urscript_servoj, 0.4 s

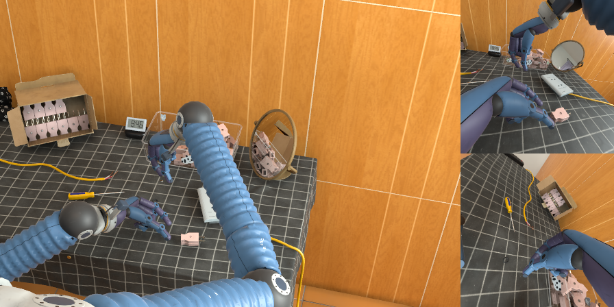R joints 62 32 -46 85 70 -75 -26, 851 -167 675, -3 -4 -100, 47 88 -5, 5, tips 17 27 144, 15 60 142, 6 35 80, -9 32 71. L joints 35 10 -48 107 7 -56 90, 686 -216 650, 14 -81 -57, -98 -20 4, 19, tips 16 -16 145, 15 -67 142, 6 -34 79, -9 -32 70. Torso joints 218. Camera -521 -616 1936, 76 15 -64, 22 -97 3
servoj([1.0793, 0.5549, -0.8031, 1.4810, 1.2260, -1.3020, -0.4548]) # right
rq_move(243) # right
set_thumb([0.017, 0.027, 0.144]) # right
set_index([0.015, 0.060, 0.142]) # right
set_middle([0.006, 0.035, 0.080]) # right
set_ring([-0.009, 0.032, 0.071]) # right
servoj([0.6186, 0.1726, -0.8462, 1.8656, 0.1306, -0.9860, 1.5776]) # left
rq_move(213) # left
set_thumb([0.016, -0.016, 0.145]) # left
set_index([0.015, -0.067, 0.142]) # left
set_middle([0.006, -0.034, 0.079]) # left
set_ring([-0.009, -0.032, 0.070]) # left
set_torso([0.218])

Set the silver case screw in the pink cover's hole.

servoj([1.1161, 0.4611, -0.8285, 1.3012, 1.2604, -1.2910, -0.6459]) # right
rq_move(244) # right
set_thumb([0.015, 0.023, 0.144]) # right
set_index([0.015, 0.059, 0.142]) # right
set_middle([0.006, 0.034, 0.081]) # right
set_ring([-0.009, 0.032, 0.070]) # right
servoj([0.6203, 0.1581, -0.8534, 1.8427, 0.1275, -0.9731, 1.5714]) # left
rq_move(211) # left
set_thumb([0.015, -0.016, 0.145]) # left
set_middle([0.007, -0.034, 0.080]) # left
